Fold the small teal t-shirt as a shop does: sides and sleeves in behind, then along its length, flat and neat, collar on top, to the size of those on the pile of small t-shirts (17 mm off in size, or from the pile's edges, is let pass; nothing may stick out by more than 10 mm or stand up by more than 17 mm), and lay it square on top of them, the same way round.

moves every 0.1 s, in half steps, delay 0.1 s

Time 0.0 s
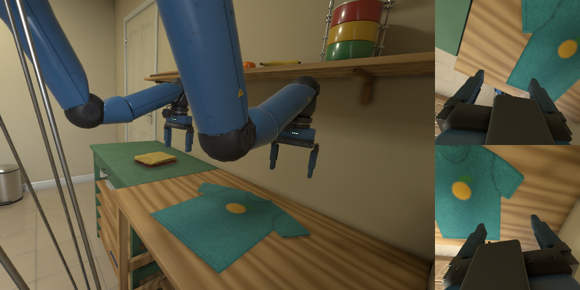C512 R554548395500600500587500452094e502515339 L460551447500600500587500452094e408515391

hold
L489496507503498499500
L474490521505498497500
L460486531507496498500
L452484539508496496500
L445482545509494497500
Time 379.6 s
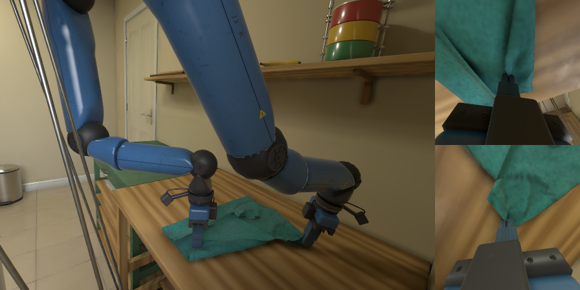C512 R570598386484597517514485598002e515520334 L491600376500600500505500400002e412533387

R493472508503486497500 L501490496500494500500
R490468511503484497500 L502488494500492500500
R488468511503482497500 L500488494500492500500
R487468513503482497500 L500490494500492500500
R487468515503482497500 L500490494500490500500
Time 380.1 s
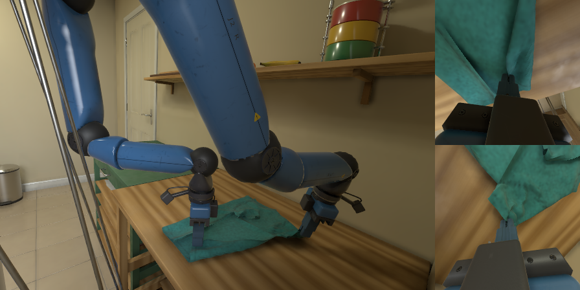C512 R568591388484597518500482598002e511522334 L491598375500600500511500401002e412533387

R487468515503482497500 L500488494500488500500
R484470516503480497500 L501490492500488500500
R482470517503480497500 L499490489498488499500
R481468519503480497500 L499490489499486497500
R480466523503478497500 L498490487497484497500
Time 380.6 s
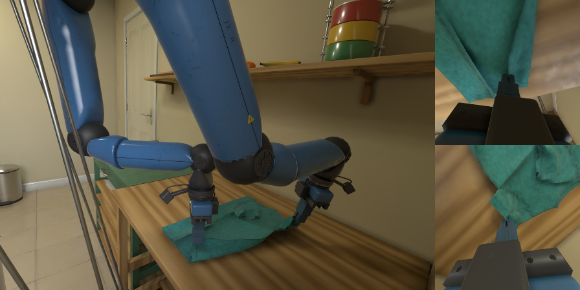C512 R564582393484597518481479596002e509523335 L491595373500600499522499403002e412533387

R479466525503478497500 L499492485495482496500
R477466526503478497500 L499492485493480496500
R475470525503478497500 L501492485491480495500
R474474527503480497500 L501492485493480496500
R474478527503482497500 L500494487493482496500
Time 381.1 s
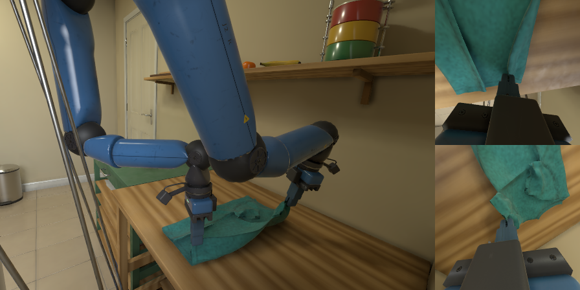C512 R557573400484597517461478589002e507522337 L491593369505600494539493408002e409533387

R474482529503482497500 L500494487493482496500
R474486529503482497500 L500496487494482498500
R471488531501484496500 L500496487494484498500
R471490531499484496500 L500496487492484498500
R471492531499486496500 L499496489492486498500
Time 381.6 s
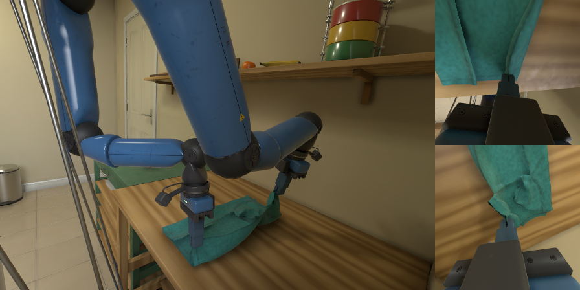C512 R550569408485597517446478581002e504522341 L491591365509599490554486417002e407533388

R471496531499488496500 L498498493495488496500
R474500529499488496500 L497500497495490496500
R475506525499490496500 L496500499493492496500
R475512525499492496500 L497502501491492495500
R475516525497492495500 L497502501491492495500
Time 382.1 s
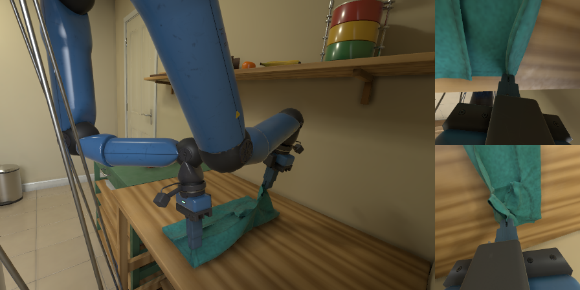C512 R542569416487598514436481575002e501521345 L490591364514598484561479424002e403534389

R477520526497492495500 L495504503491494495500
R477524524497492495500 L495504503494494494500
R480524523499492497500 L495504503494496494500
R481522521499494497500 L495504503493498496500
R481522519497496497500 L497504503493498496500
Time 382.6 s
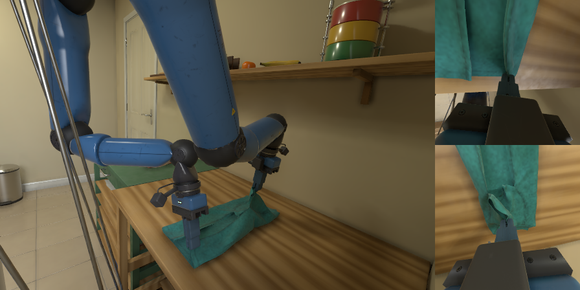C512 R536576423490599511430485570002e499520349 L489592365520596478564471429002e398533389

R483522520497496497500 L497504503494500494500
R484520518499494497500 L497504503494500494500
R484522516499496496500 L497504501496500494500
R484524516497496497500 L495504503495500496500
R486522517499496497500 L495504503495500496500
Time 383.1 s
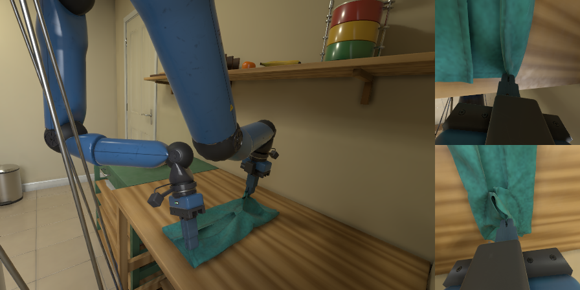C512 R531582428493599508427489568002e498518353 L488594365524593473562464431002e394533390

R489522515499498497500 L497506503495500496500
R488522511 L499506504496500494500
R494514506
R499504502501498498500
hold
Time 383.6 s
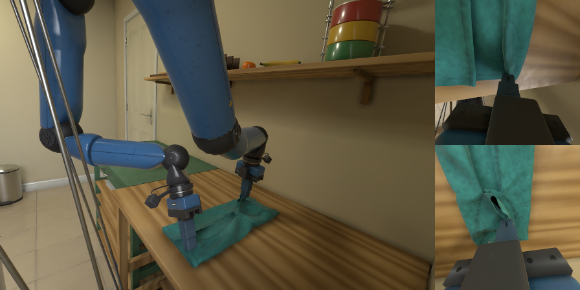C512 R529587431494600507426491567002e497517356 L488595366527591470561459432002e392533389

R501498498500500500500
hold
hold
hold
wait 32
R494514504 L496504501497500497500
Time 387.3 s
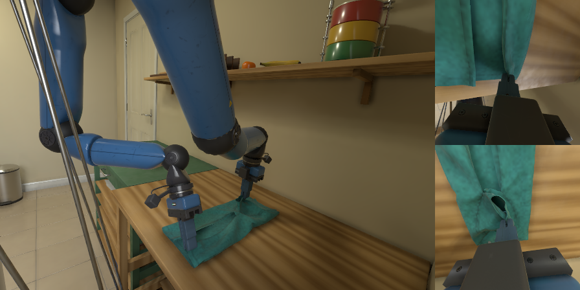C512 R529587431494600507426491567002e497517356 L488595366527591470561459432002e392533389

R491530508498498499500 L491510501494500494500
R491532508497498497500 L491510501492500493500
R491528508 L494508500492500493500
R493524508499498497500 L494508500493500496500
R494520504 L494506500495500496500
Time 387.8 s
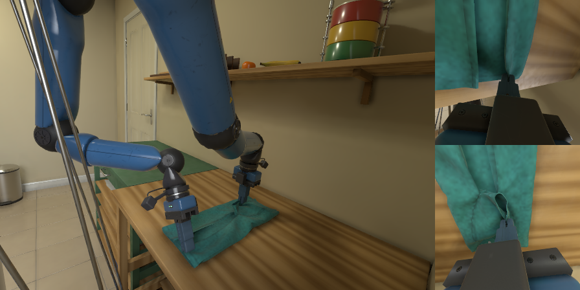C512 R527594433496600505425494566002e498513360 L486597366532588465559452435002e388532389

R495514503 L497504501
R497508503499500497510 L497502501498500499510
R497504503499500497507 L498500499498500499507
R497502503498500499516 L497500501500500500516
R497502503498500499500
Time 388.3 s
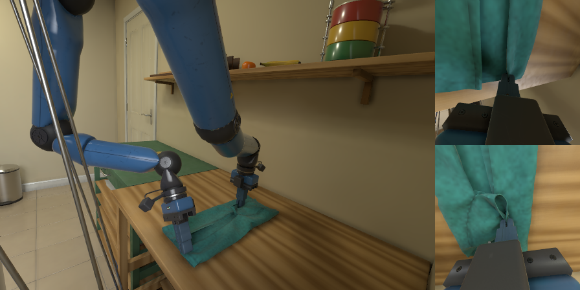C512 R526597434497600504425495566010e498512363 L485598367533587463558450436002e387532389

R497500503499500497512 L499498502500500500512
R494498506497500497500 L497496503
R491498510497500497500 L494494506502500501500
R490496511497500497500 L491494510503500503500
R491494510497500497503 L487492513505500504500
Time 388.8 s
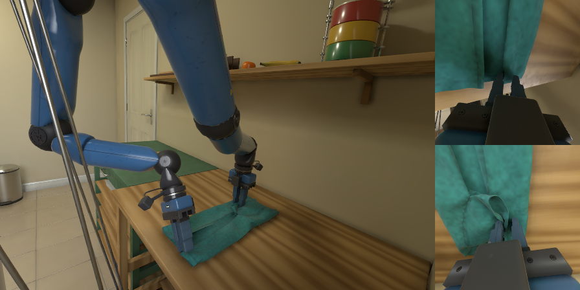C512 R524597435499600501425499566020e497509366 L484597368533587464558451435019e386532388

R493490508498500499500 L487486513507502504500
R493486502499502502500 L489484513509504505503
R494478498502504501500 L492478512509506505500
R494472498502506501500 L490474511511510504505
R493466496503508503500 L489468513513512504500
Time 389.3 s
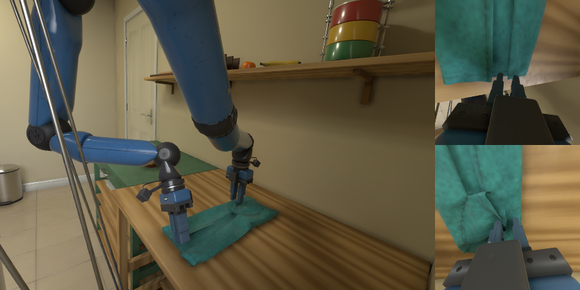C512 R522593437500600501426500567023e495511364 L481593372528591469558458430024e385532388

R493464496503508503500 L489468513515512507500
R495478496501504503500 L495478509510508503500
R498492499
hold
hold
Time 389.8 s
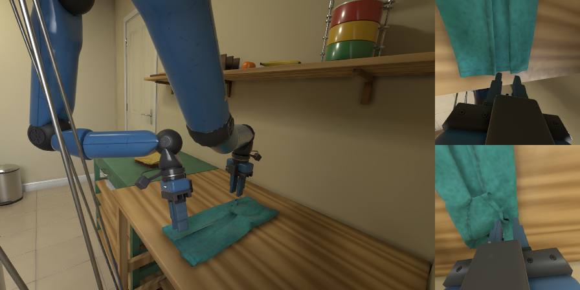C512 R521587436498600502429497570023e494514361 L479587374523594475553466423024e386532389

hold
hold
R493492477502514501500 L492496506506512500500
R486484453502528501503 L485494514513522500500
R483484444502532501500 L482492515513526500500
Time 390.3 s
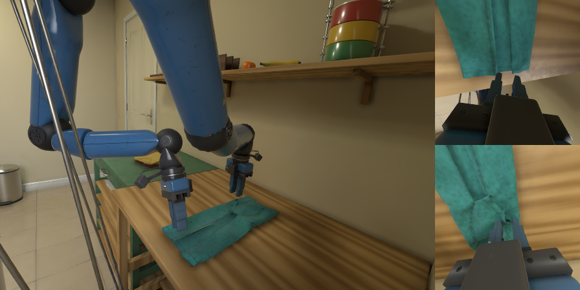C512 R520586431498600503437496577023e492519355 L478587376521595477547470417024e385532389

R483484444502532501500 L482492515513526498503
R480486445500532500500 L482492515513526498500
R481488448500532500500 L485492514513526500500
R481490448500532500500 L485494514513526500500
R481490448502530501500 L487496515513526498500
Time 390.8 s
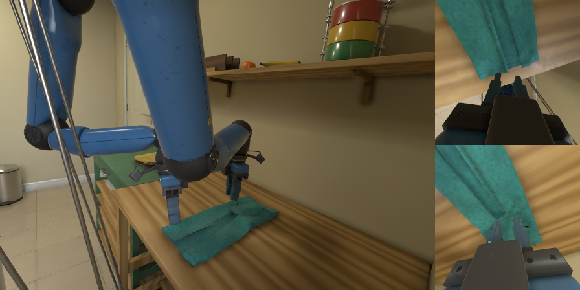C512 R515582416499600505463495593026e486528339 L473585380517597484523480405027e383532389

R481492448502530501503 L487496513511526499500
R481494448499530502500 L488496511511526499500
R481494450499530502500 L488496511511526499500
R480494451502530501503 L489496509511526499503
R478498451502530501500 L491498510509526499500
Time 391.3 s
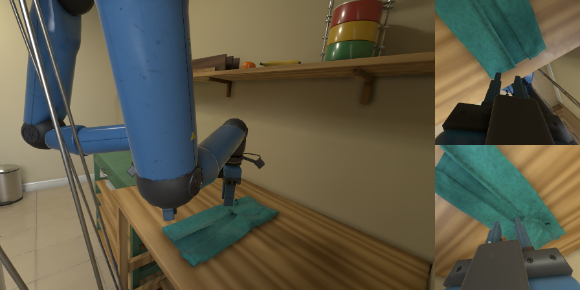C512 R510580402500600507492493599030e480532324 L470584383515598490498490400027e381531389

R478500451499530502500 L491500508509526499500
R477500448499530502500 L492500506508526501500
R476500446501532503500 L492500506508528501500
R474502443501534503500 L492500506509530499500
R473504441501536503500 L490500505509532499500
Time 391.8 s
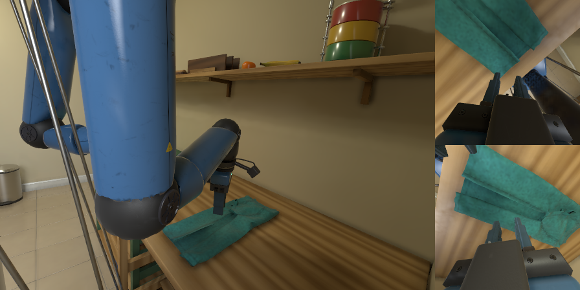C512 R503580387501600508522492597030e474534309 L467584385513599494472498404030e380531389

R471506440501538503500 L492500506508534501500
R469506439503538503500 L494502506508534501500
R469508439503536503500 L494502504508534501500
R471508442501536504500 L494502504508532501500
R475508448501534504500 L494502504508530501500
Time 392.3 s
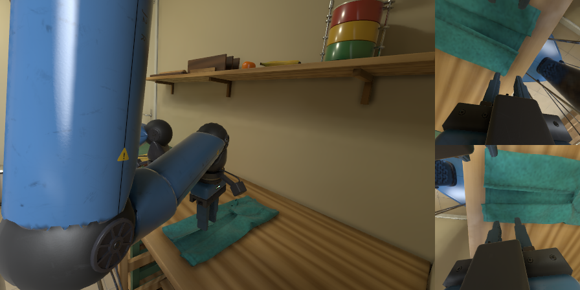C512 R495582370501600510555491583030e468531290 L465584386512599498443505418030e379530389

R478510453501530503500 L494504504506528500500
R480510460501524503500 L495504503506522500500
R481510467501520503500 L497504503504518501500
R487512477500516500500 L497504501504514501500
R492512485500510500503 L499504502502508501503
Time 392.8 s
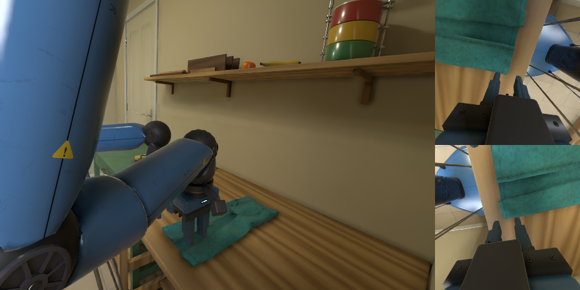C512 R490585360502599511573491568030e465528278 L464585387511599501427509432030e378530390

R496512492 L500508500
R498516499500500500505 L501512498500500500504
R497520503 L503516497
R497520503 L503520497501500498506
R496522505 L504524495
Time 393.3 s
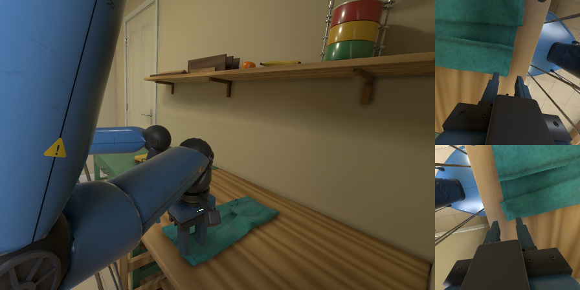C512 R489590360502599511574491567035e465527277 L465589386511599501426509433036e378530390

R496522505 L504524495500500500500
R497514503 L503514497
L503504499
hold
hold
L520486517500502500497
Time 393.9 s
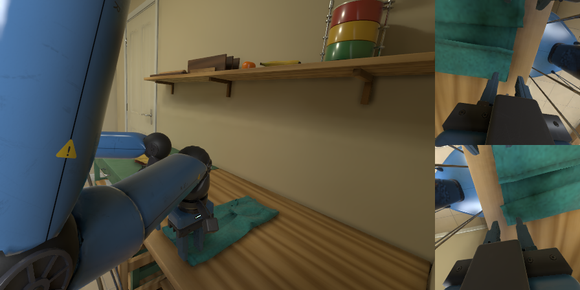C512 R488593360502599511574491567035e466528277 L465593386511599501426509433036e379531390

L539474534
L548472539499502502500
L549476537499502502500
L549476537499502502494
L547478536499502502491
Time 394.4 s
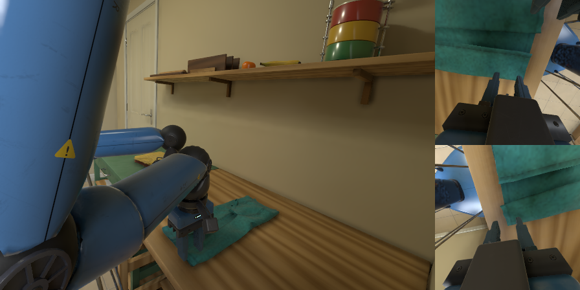C512 R488593360502599511574491567035e466528277 L476587395510599500425508435027e392533388

L547482536499502502500
L549486537
L550490535
L548494535499500502496
L550496535
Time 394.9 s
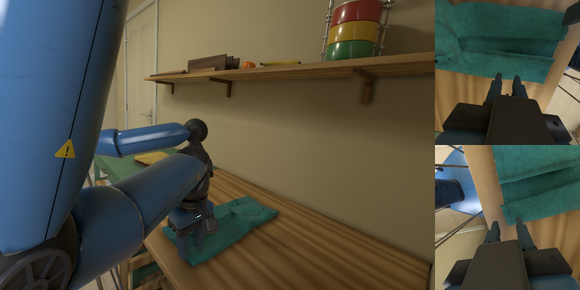C512 R488593360502599511574491567035e466528277 L490583405509600499424506436020e408533390

L550498533499500502500
L550500533
L551500531501500503496
L551500531
L551502531501500503500
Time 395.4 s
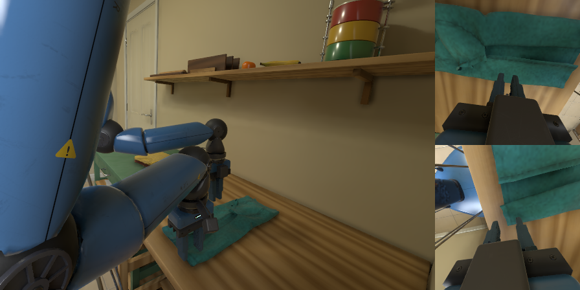C512 R488593360502599511574491567035e466528277 L504583414506600498423504436016e425531395

L551504531501500504500
L553504532501500504496
L553506532503500503500
L553510530503500503500
L554512528501500504500
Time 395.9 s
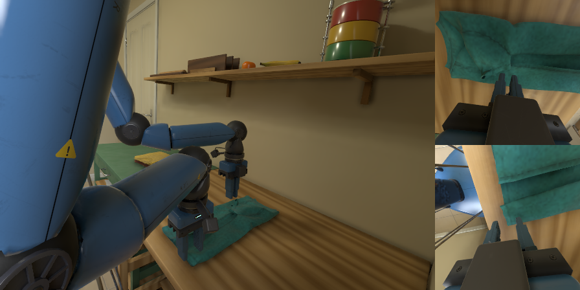C512 R488593360502599511574491567035e466528277 L518584423502600500423502436012e442524401

L550512527501500504500
L530506516
L509502505502500501503
hold
L499498497501500498500
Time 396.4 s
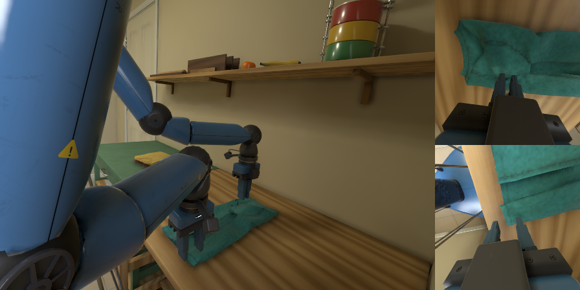C512 R488593360502599511574491567035e466528277 L527587428499600500423500436012e451518404

L498498499501500498495
hold
hold
hold
hold
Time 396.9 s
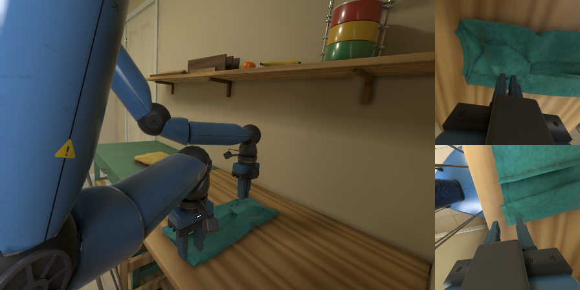C512 R488593360502599511574491567035e466528277 L527587428500600501423500436010e451518404

hold
L504518495
L507538492
L508540494500500500503
L505532497
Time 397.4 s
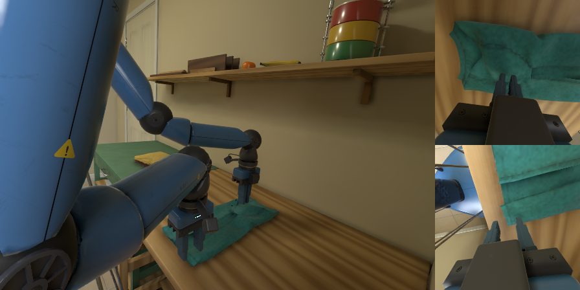C512 R488593360502599511574491567035e466528277 L528593426500600501423500436010e453517404

L502526501
L498520506
L495516509500500500497
L493512508
L495506509
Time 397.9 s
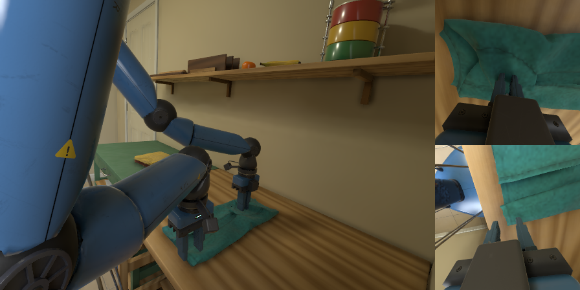C512 R488593360502599511574491567035e466528277 L527598428500600501423500436013e455515405

L494504511
L492504512
L490502511
L490500511
L492502512
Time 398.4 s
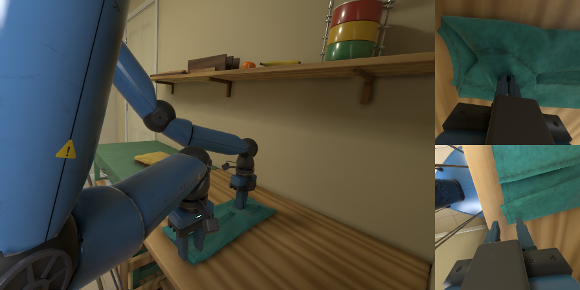C512 R488593360502599511574491567035e466528277 L525599431500600500423500436006e453516406

L494502513
L494502513
L492502512
L492502512
L494504511
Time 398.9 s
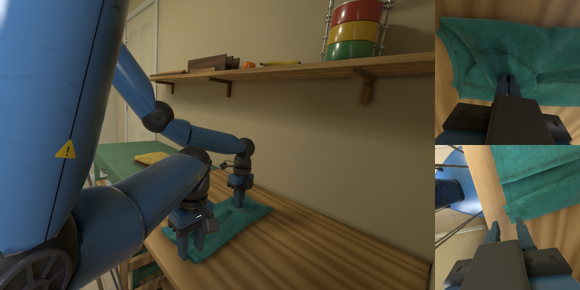C512 R488593360502599511574491567035e466528277 L523599434500600500423500436006e452517407

L496502507
L497498503
L497494501
L500488500
L499482497500500500503
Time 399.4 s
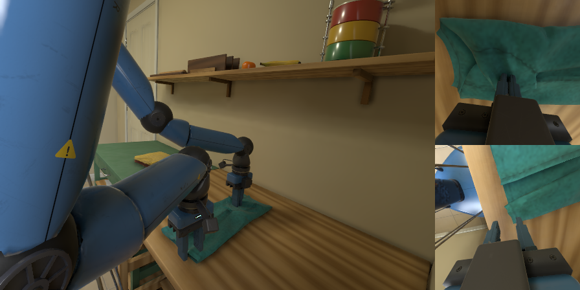C512 R488593360502599511574491567035e466528277 L523598435500600501423500436006e451517407

L497478495
L498476493498500499500
L501474492
L499472489499500497504
L499470485497500497500
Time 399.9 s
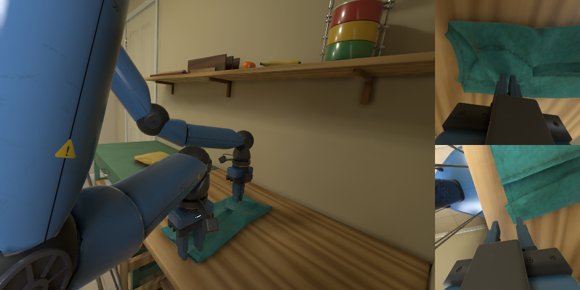C512 R488593360502599511574491567035e466528277 L522591433501600500423501436012e448520406

L499470483
L499482489498500499500
L499494497498500499500
hold
L500500500
